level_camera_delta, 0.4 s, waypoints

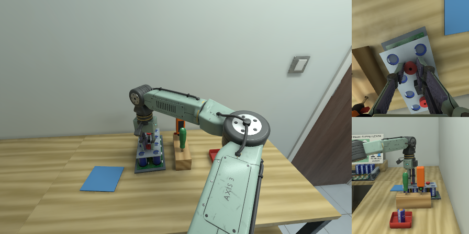R -125 452 492, 0 100 0, -98 0 21, 26. Base. Camera 552, 0 52 85, 100 0 0

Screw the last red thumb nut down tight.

R499500499500601500491 B500500500
